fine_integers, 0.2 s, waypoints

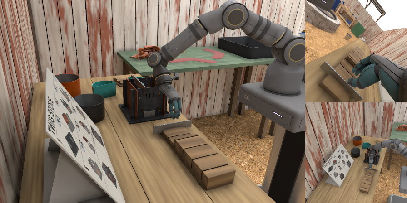R 498 -52 79, 0 18 -98, -1 98 18, 18, tips 12 24 105, 18 55 105, 4 55 105. Base. Camera 880 679 497, -34 -85 -41, -93 36 3
49832,-5187,7921,217,-31255,-2785,1818,1235,2406,10468,1758,5483,10521,389,5485,10501,0,0,0

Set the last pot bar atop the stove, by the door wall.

49848,-5265,7186,196,-31255,-2782,1803,1232,2418,10468,1755,5489,10519,391,5493,10498,12,-25,0
